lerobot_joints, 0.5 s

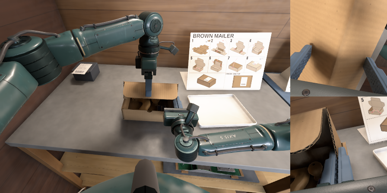R joints 63 38 -104 125 -31 -95 101, 484 -126 110, 100 -5 -7, -5 -100 1, 2. L joints 95 5 -86 65 99 -99 -30, 499 -13 169, -12 0 -99, -99 3 12, 88. Torso joints 402. Base. Head 0 43. Camera 112 0 475, 73 0 -68, 0 -100 0
{"right_j1.pos": 62.9, "right_j2.pos": 38.5, "right_j3.pos": -104.2, "right_j4.pos": 124.7, "right_j5.pos": -30.6, "right_j6.pos": -94.8, "right_j7.pos": 101.4, "right_grip.pos": 2, "left_j1.pos": 94.8, "left_j2.pos": 5.2, "left_j3.pos": -86.4, "left_j4.pos": 65.5, "left_j5.pos": 98.8, "left_j6.pos": -99.0, "left_j7.pos": -30.4, "left_grip.pos": 80, "t1.pos": 402.2, "forward.pos": 0.0, "left.pos": 0.0, "turn_left.pos": 0.0, "pan.pos": 0.0, "tilt.pos": 43.1}

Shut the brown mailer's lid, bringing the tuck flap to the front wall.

{"right_j1.pos": 63.1, "right_j2.pos": 38.8, "right_j3.pos": -104.2, "right_j4.pos": 125.0, "right_j5.pos": -30.1, "right_j6.pos": -94.2, "right_j7.pos": 101.3, "right_grip.pos": 18, "left_j1.pos": 93.7, "left_j2.pos": -6.1, "left_j3.pos": -84.5, "left_j4.pos": 39.9, "left_j5.pos": 105.9, "left_j6.pos": -111.9, "left_j7.pos": -41.7, "left_grip.pos": 80, "t1.pos": 402.2, "forward.pos": 0.0, "left.pos": 0.0, "turn_left.pos": 0.0, "pan.pos": 0.1, "tilt.pos": 43.1}
